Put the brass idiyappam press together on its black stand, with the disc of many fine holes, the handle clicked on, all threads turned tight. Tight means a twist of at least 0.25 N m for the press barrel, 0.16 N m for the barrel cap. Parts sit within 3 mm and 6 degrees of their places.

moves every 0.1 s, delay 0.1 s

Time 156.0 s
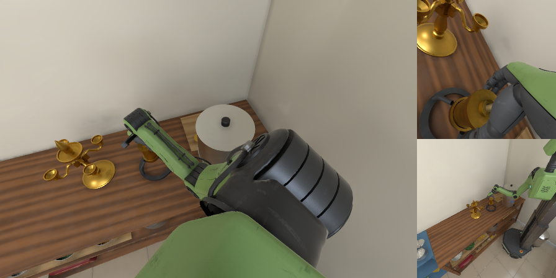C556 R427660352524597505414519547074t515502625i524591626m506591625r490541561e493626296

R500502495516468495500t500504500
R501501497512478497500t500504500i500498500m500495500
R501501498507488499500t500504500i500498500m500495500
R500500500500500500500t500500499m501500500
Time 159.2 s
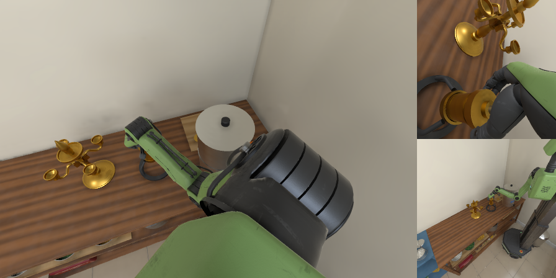C556 R427661351523591533403519514066t515505625i524586626m506586625r490541566e495628292

R500498505484532505500t501513500i499496500m500494500r500500497
R501499506483540508500t501511500i500495500m500494499
R501499505483544510500t501511500i500494500m500493499r500500497
R503499504485547513500r500500497
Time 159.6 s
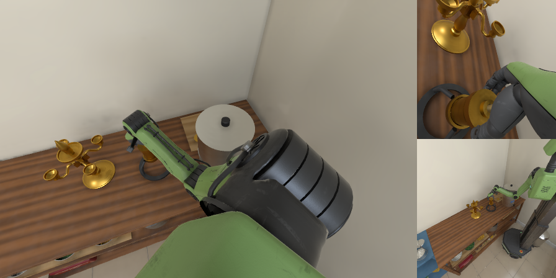C556 R427661352522598500418519554063t515507625i524586626m506585625r490541563e493626298

R504500503487547515500
R505500502489545517500r500500497
R506501501491541519500
R505501500494533518500
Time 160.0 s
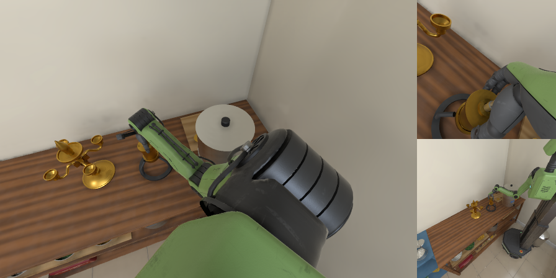C556 R428661352490597476464519591063t515507625i524585626m506585625r490541559e500628297

R504501499496524515500t501509500i499497500m500495500r500501498
R502501499498514510500t500503500i500499500m500498500r500501500
R500501499499504503500t500499500i500501500m500501500r500500501
R497500500501490493500t500498500i500502500m500502500
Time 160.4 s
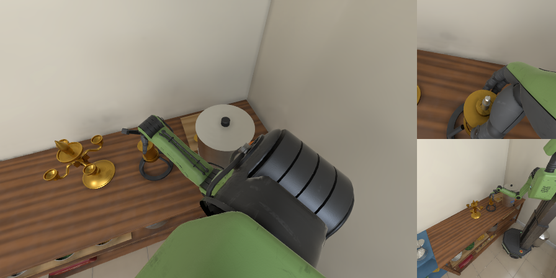C556 R428661352465591479489519598064t515507625i525585626m506586625r490541558e505630294

R495499500503477485500t500497500i500503500m500503500
R493499499506466480500t500496500i500504500m500503500
R494499499508458480500t500497500
R495499498511454482500t500499500i499503500m500503500r500499503
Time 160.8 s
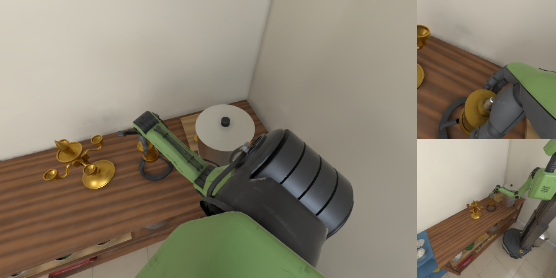C556 R428661352495597477458519589071t515503625i525589626m506589625r490541559e497627298

R496499496513453484500r500499505
R497500495515453487500m500502500r500500505
R498500494517454489500t500502500i500498500m500495500r500500504
R500501494517460492500t500503499m500495500
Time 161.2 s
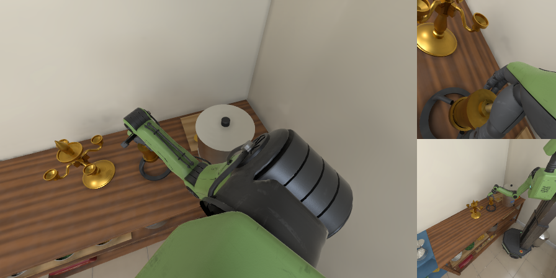C556 R427661352524597505414519547074t515503625i524591626m506591625r490540564e493626296

R500501495516468495500t500503500i500497500m500495500
R500500497512478497500t500504500i500497500m500495500
R501500498507488499500t500501500m500495500
R500500500501499500500t500499500i500497500m501500500
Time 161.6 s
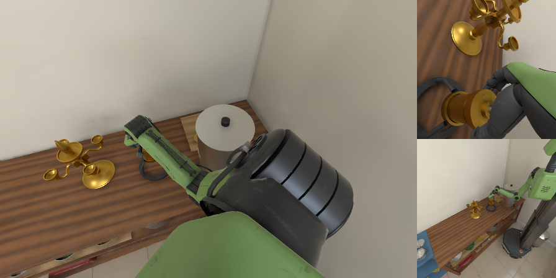C556 R427661351522591535403519512066t515505624i524588626m506585625r490540566e495629291

R500500502494509501500i500497500m500501500
R500500503488522503500
R500499505484532505500t500504500i500501500m500498500
R501499506482540508500t500509500i499498500m500495499r500501498
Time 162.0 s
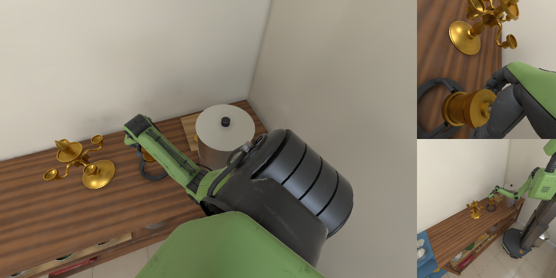C556 R427661352525595520406519529067t515504624i524586626m506586625r490540566e494627295

R502499505483545510500t500513500i499496500m500493499r500500497
R503499504485547513500t501512500r500500497
R504500503487547515500t502512500i500495500m500493500r500500497
R504500502489545518500r500500497
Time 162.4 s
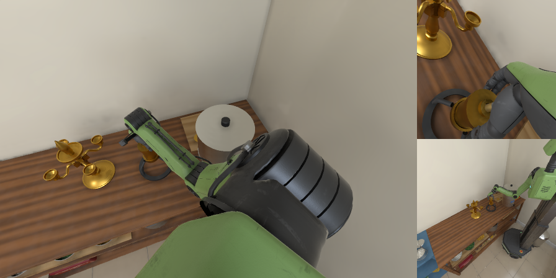C556 R427661352510598484439519577063t514507625i524586626m506585625r490540563e496626298

R505501501491541519500r500500497
R505501500494533518500m500493499r500501497
R503501499496524515500
R501501499498514510500r500501498
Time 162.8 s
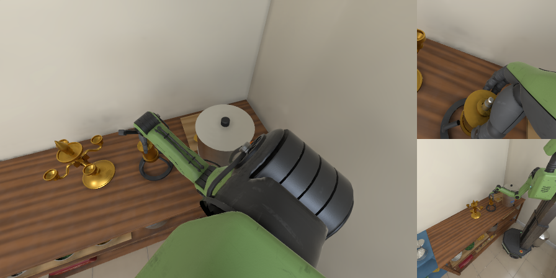C556 R428660352473593477482518597063t515507625i524585626m506585625r490541559e504630295

R500501499499506504500
R499501499499502501500r500501498
hold
hold
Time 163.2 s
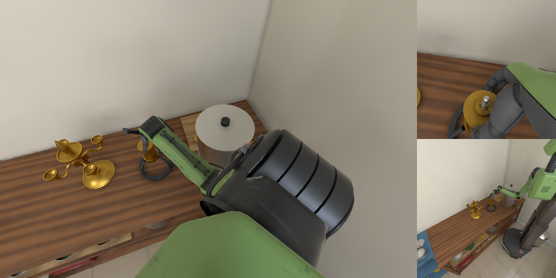C556 R428660352465591479490519598063t514507625i524585626m506585625r490542556e505630294

R499501499500499500500t502509500i499497500m500495500
R498501499500497498500t501503500i500499500m500498500
R496500499501488491500t500499500i500501500m500501500
R494500500503477485500t499498500i500502500m500502500
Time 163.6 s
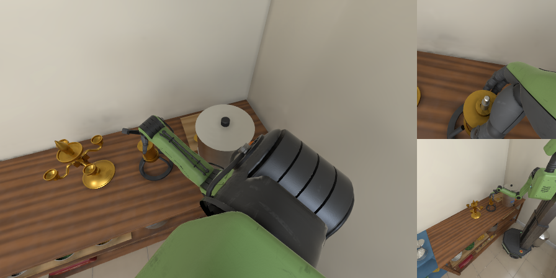C556 R428661352468592478487519597064t515507625i524585626m506585625r490542556e505630294

R493500499506466481500t499497500i500503500m500503500
R493500498509458480500t500496500i500504500m500504500
R495499497511454482500t500497500i500504500m500504500r500499501
R496499496513453484500m500503500r500499505
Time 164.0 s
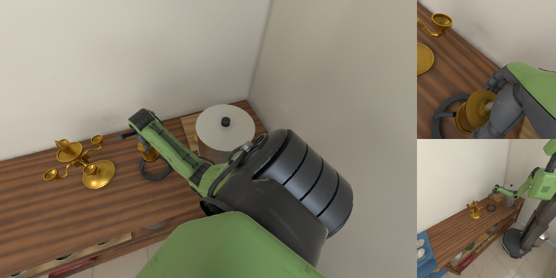C556 R427661352510598484438519576073t515502625i524590626m506590625r490542556e495626298

R498500496515454487500r500499505
R498501495517455490500t501503500i500498500m500495501r500499508
R499501494517460492500i500497500r500499506
R500501495516467495500t500504500m500495500
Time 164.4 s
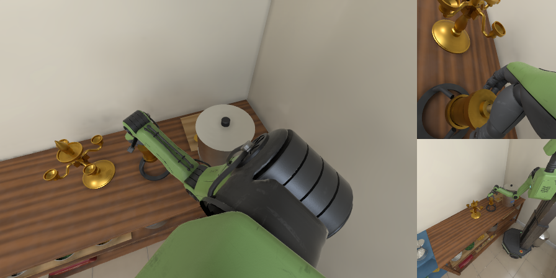C556 R427661352525595520406519529069t515504625i524589626m506587626r490540565e494627294

R501501497512478497500t500504500i500497500m500495500
R501501498507489499500t500504500i500497500m500495500
R500500500500500500500t500499500i500497500m500500499
R499500501494509501500i500497500
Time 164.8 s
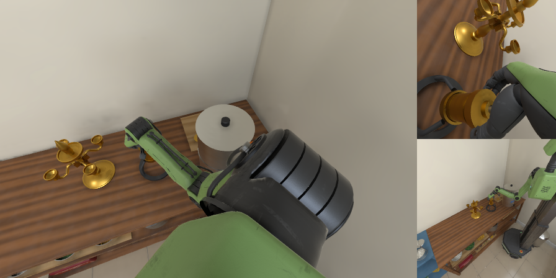C556 R427661351522591535403519512065t515506625i524586626m506585626r490540566e496628291

R499499503488521503500t500504500i499500500m500498500
R500499505484532505500t500509500i499499500m500495500r500500498
R501499506482540508500t500513500i499497500m500493500r500500497
R502499505483544510500i500496500r500500497
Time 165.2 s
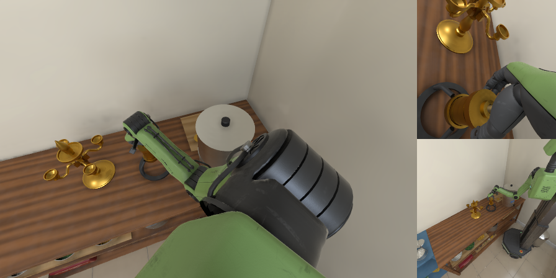C556 R427661352524597505414519548064t515507625i523586626m506585625r490540564e493626297

R503499504485547513500t501512500i500495500m500493499r500500497
R504500503487547515500r500500497
R505501502489545517500r500500497
R505501501491541519500r500500497
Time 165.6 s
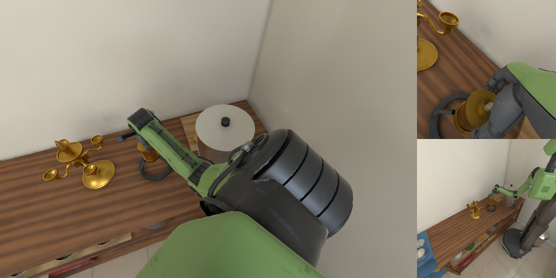C556 R428661352495597478458518589063t514507625i524585626m506584625r490540560e498627298

R505501499493533518500
R504501499496524515500t501509500i500498500m500495500
R502501499497514510500t500503500i500499500m500498500r500500501
R499501499499504503500t500499500i500501500m500501500
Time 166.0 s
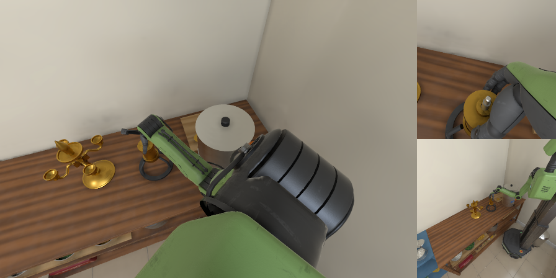C556 R428661352466592478488519598063t514507625i524585626m506585625r490540559e505630294

R497501499501490493500t500498500i500502500m500501500
R495500500503477485500t500496500i500504500m500502500
R493499500506466480500t500496500i500504500m500503500
R493498499508458480500t500498500
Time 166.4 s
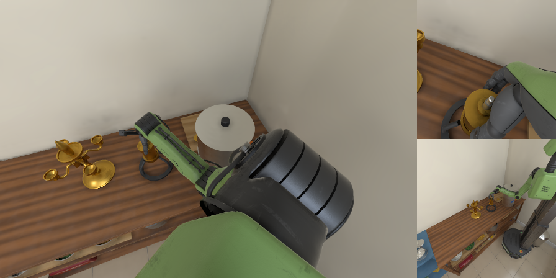C556 R428661352490597476464518592070t514503625i524589626m506588625r490540560e499628297

R495499497511454482500i500502500m500504500r500500503
R497500496513453484500i500502500r500500504
R498500495515453487500r500500505
R498500494517454489500t501502499i500498499m500495500r500500504
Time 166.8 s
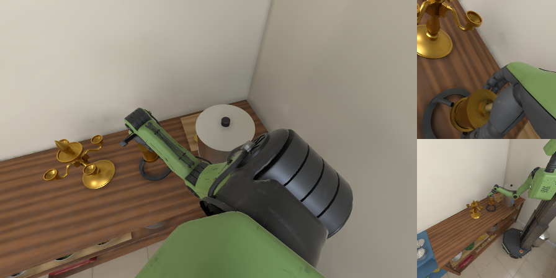C556 R427661352523597500418519553074t514502625i524591626m506592625r490540564e493626297

R499501494518460492500t501503499
R500501495516468495500t501504500i500496500m500495501
R500500497512478497500t500506500i500494500m500495500
R500500499507489499500t500506500m500495500
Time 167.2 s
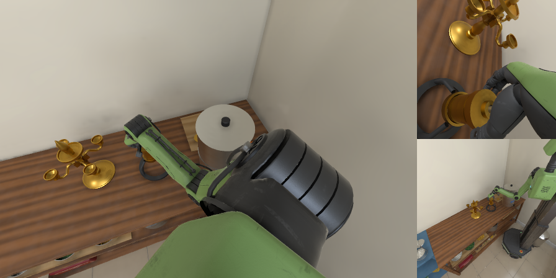C556 R427661351523592533403519514065t516506624i524587625m506586626r490540566e495628292

R500500500500500500500t499501500i499500500m500500499
R500500501494509501500t499505500i499499500m500498499r500500499
R499499504489521503500t500510500i499496500m500496499r500500497
R499499505484532505500t501513500i500494500m500494500
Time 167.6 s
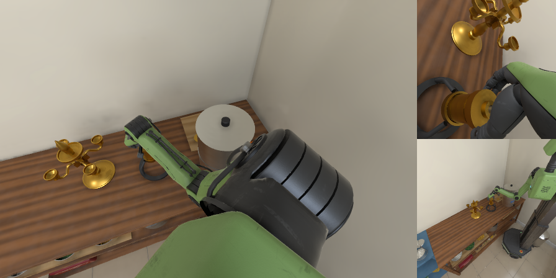C556 R427661351525594524405519524064t515507624i524586625m506585625r490540565e494627294

R500499506482540508500r500500497
R502499505483544510500t501513500i500494500m500493500r500500497
R503500504485547513500m500494500
R504500503487547515500r500500497
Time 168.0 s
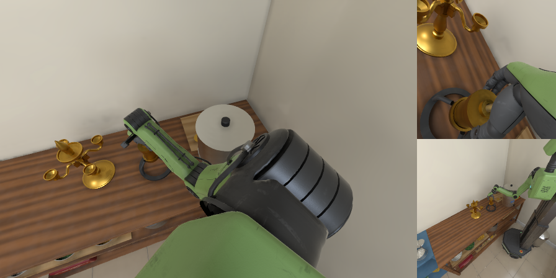C556 R427661352513598487433518572063t515507624i524585625m506585625r490540561e494626298

R505501502489545517500i499495500
R506502501491541519500r500501497
R505502500494533518500
R504502499496524515500t501510500i499497500m500495500
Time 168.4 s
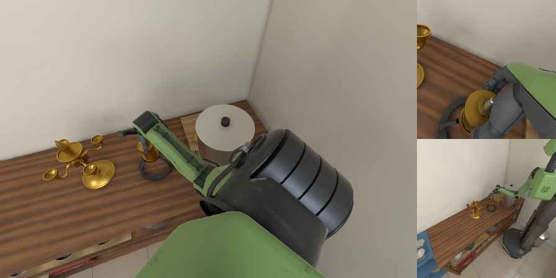C556 R428661352476594477479518596062t515507625i524584626m506585625r490541558e502629296

R502502499497514509500t500503500i500499500m500498500r500499501
R500501499499504503500t500499500i500501500m500501500
R497501499501490493500t500498500i500502500m500502500
R495500500503477485500t500497500i500504500m500503500
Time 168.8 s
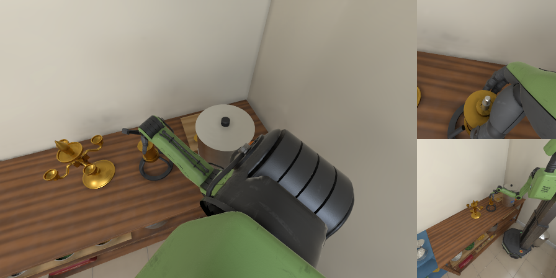C556 R428661352471593477484519597066t515506625i524586626m507587625r490540559e504630295

R493499500506466480500t500496500i500504500m500504500
R494499499509458480500t500496500i500505500m500504500r500500504
R495499497511454482500t500498500r500500505
R496499496513453484500r500500505
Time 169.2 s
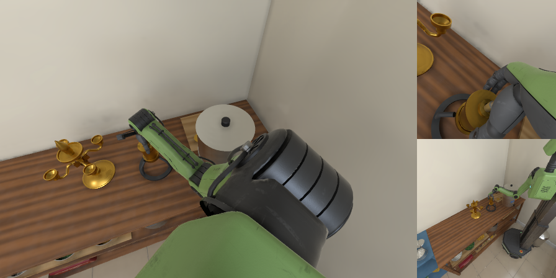C556 R428661352510598484438519577075t515501625i524591626m507591625r490540562e495626298

R497499495515453487500r500500503
R498500494517454489500t500503500i500497500m500496500r500500503
R499501494518460492500t500504500i500496500m500495500
R500501496516468495500t500504500i500496500m500495500r500500501
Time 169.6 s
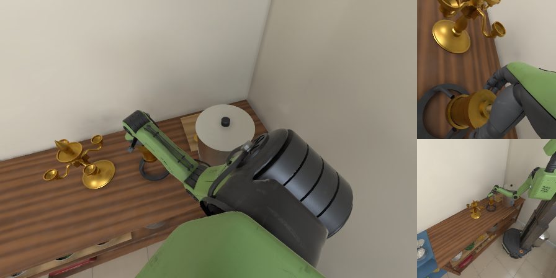C556 R427661352525595516408519534072t515503625i524590626m507590625r490540566e493626296

R501501497512478497500t500504500i500496500m500495500
R501501498507488499500t499499500i500496500m500495500
R500500500500500500500i500496500m500499500
R499500501494509501500t500503500i500499500m500499500
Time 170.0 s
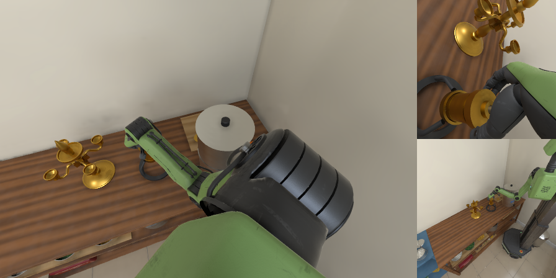C556 R427661351522591535403519512066t515504625i524586626m506585626r490540566e496628291

R500499503488521503500t500509500i499498500m500497499r500500498
R500499504484532505500t501513500i499496500m500495499r500500497
R501499505482540508500i499495500m500494499r500500497
R501499505483545510500i500493500m500493500r500500497
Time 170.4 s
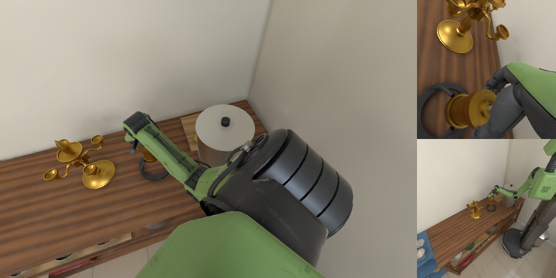C556 R427661352524597505414519548064t514507625i524586626m506585625r490540563e493626296

R503499505485547513500r500500497
R504500503487547515500t502512500i500494500r500500497
R505501501489545517500i499495500m500494499r500500497
R505501501491541519500
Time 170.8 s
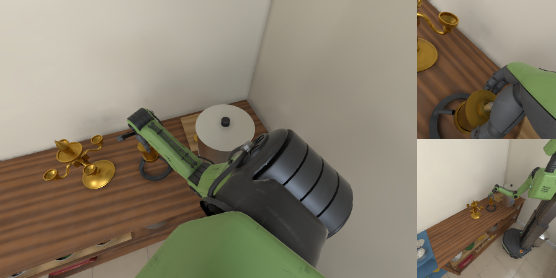C556 R428661352495597477458519589063t514506625i524584626m506585625r490540560e497627298

R505501499494533518500r500501497
R504501499496524515500
R502501499498514510500
R500501499499506504500r500501499
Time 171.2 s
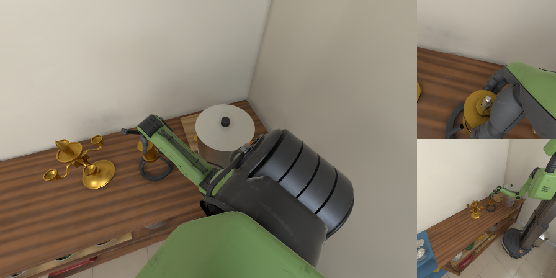C556 R428661352466592478489519598063t515507625i524584626m506585625r490541557e505630294

R499501499499502501500
hold
Rr500501499
hold
Rt501509500i500497500m500495500
R499501499500499500500t500503500i500499500m500498500
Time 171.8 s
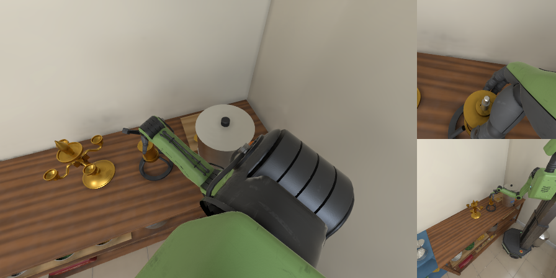C556 R428661352465591479490519598063t515507625i524584626m506585625r490543556e505630294

R498501499500497498500t500499500i500501500m500501500r500499501
R497500499501488491500t500498500i500502500m500502500
R495500500503477485500t500497500i500503500m500503500
R493499500506466481500t500496500i500503500m500503500
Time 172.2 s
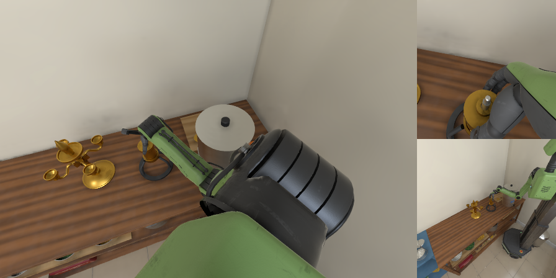C556 R428661352472593477484519597066t515505625i524586626m506587625r490542556e503629295

R494499499509458480500t500498500
R495499497511454482500i500503500m500503500r500499504
R496500496513453485500i500503500r500499505
R497500495515454487500r500499506
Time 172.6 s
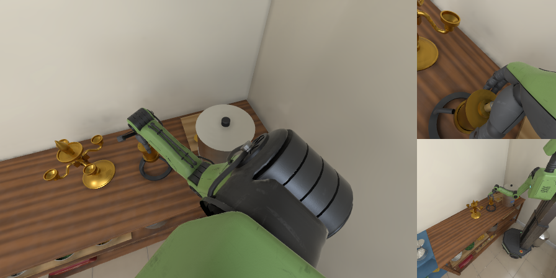C556 R427661352514598487432519571073t515502625i524590626m506590625r490541559e494626298

R499501494517455489500t500502500i500497500m500495501r500499506
R500501494517460492500t500503500i500497500
R500501495516467495500t500503500m500495501
R500500497512478497500t500503500i500497500m500495500
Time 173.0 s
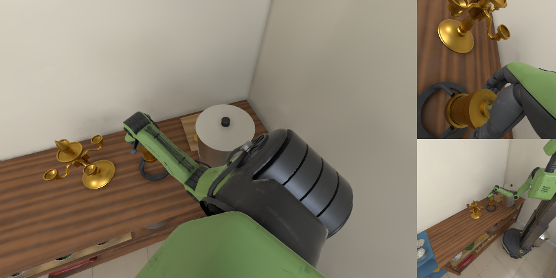C556 R427661351525595520406519529069t515504625i524589626m506587626r490540565e494627294

R501500498507489499500t500503500m500500499
R500500500500500500500t500503500i500497500
R500500502494509501500t500501500i500501500m500498500
R500500504488521503500t500506500i500498500m500495500r500501499
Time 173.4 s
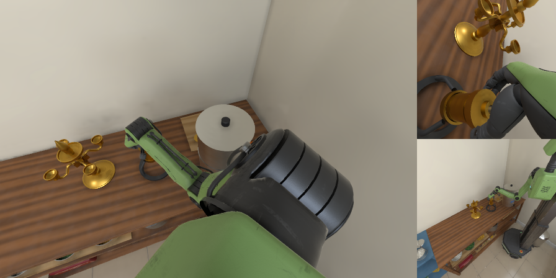C556 R427661351523592533403519514065t515506625i524587626m506586625r490540566e495628292

R499499504484532505500t501512500i499495500m500492500r500500497
R500499505482540508500t501514500i499494500m500492499
R502499505483545510500t501515499i499494499m500491498r500500497
R503500504485547513500r500500497
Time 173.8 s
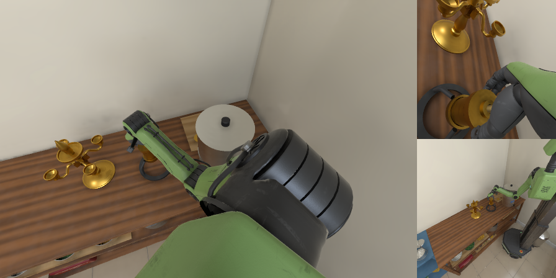C556 R427661352522597500418519554063t514507625i524585626m506584625r490540563e493626298

R504500503487547515500i500495500
R505500502489545517500t502515499m500492499r500500497
R506501501491541519500
R505502500494533518500r500501497
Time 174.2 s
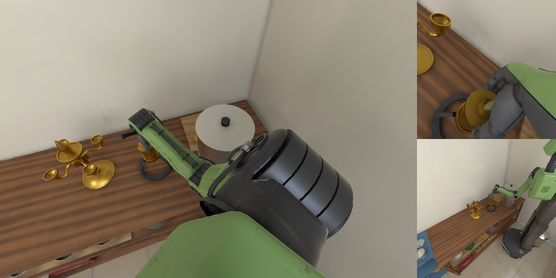C556 R428661352495597477458519589062t514508625i524585626m507585625r490540560e498627298

R503502499496524515500t501511500i499497500m500493500
R502501499498514510500t500504500i500499500m500498500r500500501
R500501499500504504500t500499500i500501500m500501500
R498501499504490497500t500498500i500502500m500502500
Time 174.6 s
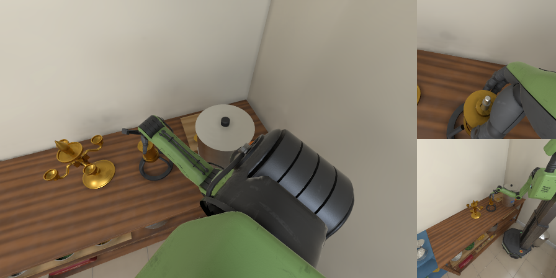C556 R428661352465591479489519598063t515507625i524585626m507586625r490541558e505630294

R496500499509478491500t500497500i500504500m500503500
R495499498514468487500t499496500i500505500m500504500
R495498497517461484500t500496500m500504500r500500503
R496499497518459483500t500498500r500500505
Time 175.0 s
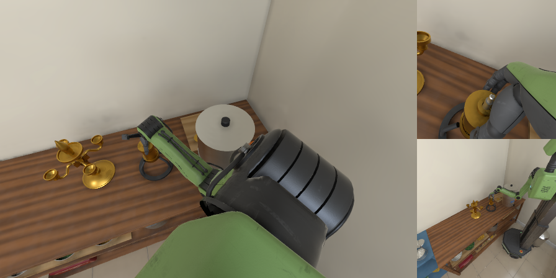C556 R428661352486598485457508590072t515503625i524590626m507589625r490541559e503630294

R496499497518460484500t500504500i500497500m500495501r500500506
R497500496516464486500t500504500
R498500496514470488500i500496500
R498500497509480492500t500503500i500496500m500495500
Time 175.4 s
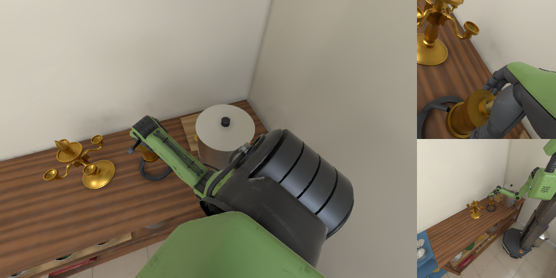C556 R428661352509599506420503560068t515505625i524588626m507587625r490540565e500629293

R499501498505489495500t500504500m499500500
Rt500499500i500496500
R500500500499501500500t499500500i500501500m500499500
R500499501496507502500t500506500i499498500m500495499r500500499
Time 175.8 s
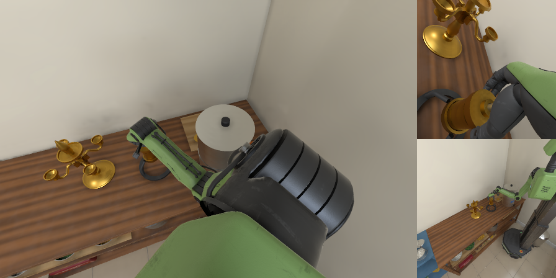C556 R427661352514597518410505543065t515505625i524585626m506586626r490540566e499629292

R501499502494512504500t500512500i499495500m500493499r500500497
R501500502491519506500t501515500i499493500m500492499
R502499503489524509500r500500497
R502499503488527510500t501514499i500493499m500491498r500500497
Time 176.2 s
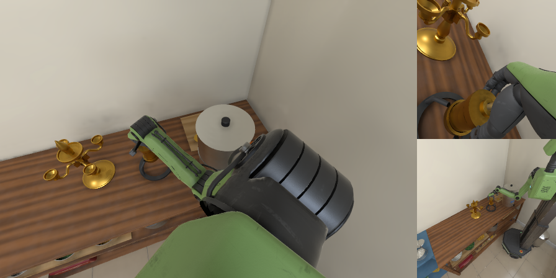C556 R427661352510599504421505561062t515507625i524584626m506584625r490541563e499629294

R502500502489526511500m500491499
R502500502492522510500r500500497
R503500501494517509500
R502500500496512506500t502515499i499495500m500493499r500501497
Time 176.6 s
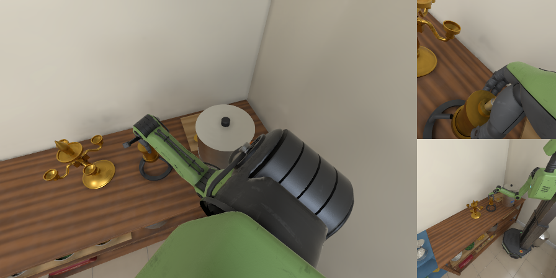C556 R428661352493599489445505584062t515506624i524583625m506584625r490541559e502630294

R501500500497507504500
R500500500499503502500
Rr500501499
hold
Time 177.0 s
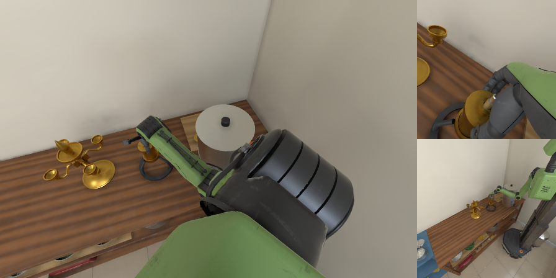C556 R428661352487598487453505588062t515507624i524584625m506584625r490542557e503630294

hold
Rt500508500i500497500m500496500
R499500499500498499500t500501500i500501500m500500501
R498500499504490496500t500499500i500502500m500502500
R497500498508481492500t500497500i500503500m500503500
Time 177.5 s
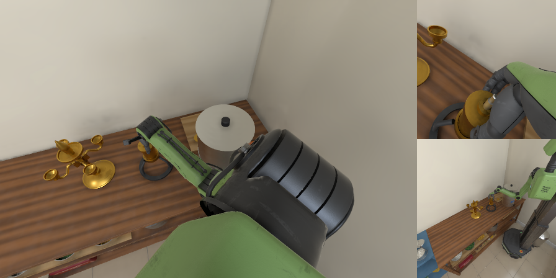C556 R428661352488598488452505588063t516506624i524584625m506584625r490542557e503630294

R497500497512473488500t499496500i500504500m500504499
R497500496514468486500t499501500i500496500m500495500r500498510
R497500497513470487500t499501500i500495500m500495500
R498500497511475489500t500501500
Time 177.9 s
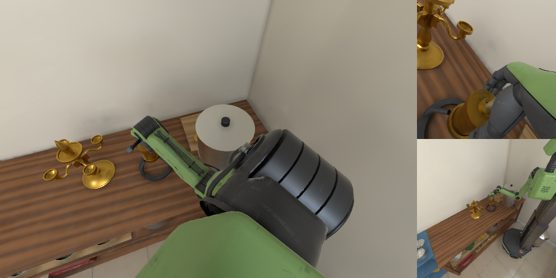C556 R428661352508600506421503561067t515503624i524585626m506585625r490540562e500629293

R499501497507483493500t500503500i500499500m500499500r500500502
R500501498504491496500t500509500i499497500m500497500r500500498
Rt501515500i499494500m500495499r500500497
R500500499499501500500t500514500i499493500m500494499r500500497
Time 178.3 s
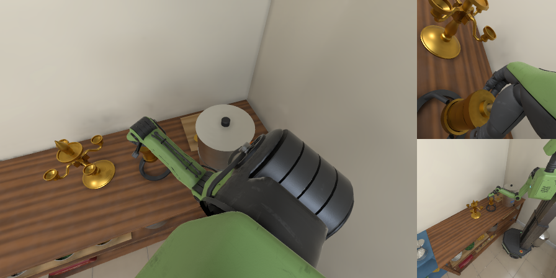C556 R427661352514597517410505544064t515505624i524584625m506584625r490540566e499629292

R500499500496507502500t500515500i500491500m500491499r500500497
R500499501494512504500r500500497
R501499502491518506500t502514499r500500497
R502500502489524508500i499492499m500492499r500500497
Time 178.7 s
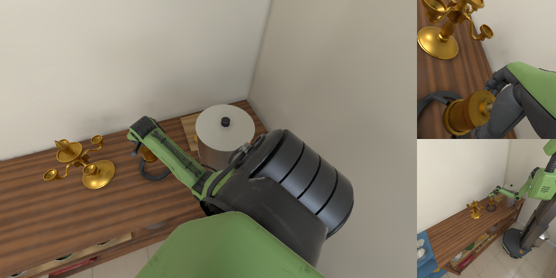C556 R427661352512599509416505554062t513507625i524584626m506583625r490540561e499629293

R502500502488526510500
R503500502489526511500r500501497
R503500501491522510500
R502500500494518509500t505515500
